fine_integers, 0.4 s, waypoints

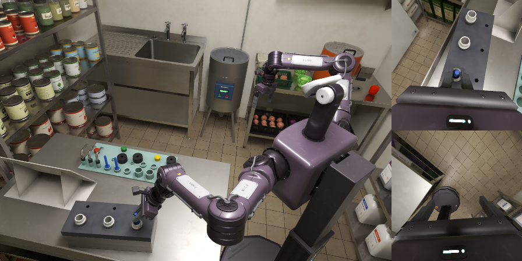R 484 -241 354, 0 0 -100, 0 -100 0, 110. L 300 607 204, 26 52 -81, 89 -45 0, 18. Base. Camera -270 779 1109, 62 -47 -63, -57 -82 6
48368,-24089,35444,31403,5,-31,11000,30050,60686,20352,-23166,-14258,-7402,1808,0,0,0

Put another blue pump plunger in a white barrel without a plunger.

48352,-24106,35438,31421,4,-24,11000,29992,60644,20775,-23189,-14269,-7382,2603,-7,2,3
